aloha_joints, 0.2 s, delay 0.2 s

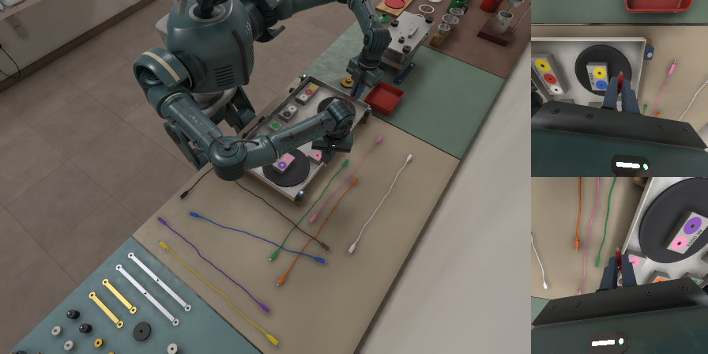R joints 89 15 -89 82 93 -88 -54, 483 -6 110, -4 8 -100, -86 -51 -1, 9. L joints 94 63 -92 110 97 -88 -56, 423 272 125, -2 -9 -100, 97 -23 0, 9. Torso joints 361. Base. Camera 681 -568 924, -32 41 -86, 79 62 0
[1.643, 1.104, -1.607, 1.920, 1.691, -1.532, -0.984, 0.08, 1.559, 0.263, -1.552, 1.430, 1.625, -1.529, -0.944, 0.08, 0.361, 0.000, 0.000, 0.000]

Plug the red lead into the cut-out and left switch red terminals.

[1.595, 1.412, -1.508, 2.086, 1.999, -1.474, -1.151, 0.00, 1.460, 0.303, -1.409, 1.571, 1.764, -1.431, -0.847, 0.00, 0.361, 0.000, 0.000, 0.000]
